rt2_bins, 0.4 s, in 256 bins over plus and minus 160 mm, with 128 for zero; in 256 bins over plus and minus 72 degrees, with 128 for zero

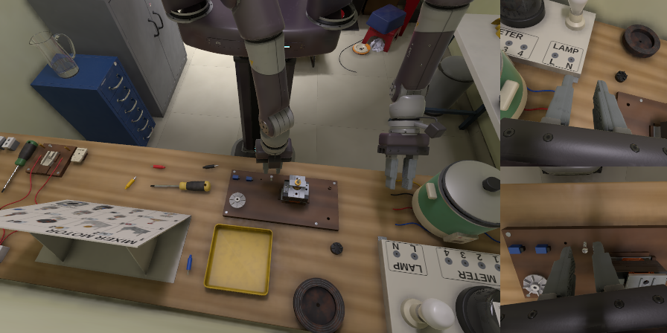R 366 78 81, -1 -1 -100, -17 99 -1, 26. L 427 392 176, 78 8 -63, 9 -100 0, 29. Base. Camera 739 89 738, -49 -10 -87, -14 99 -4

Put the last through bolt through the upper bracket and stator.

0 128 127 107 128 128 128 185 128 128 128 128 128 128 177 128 128 128
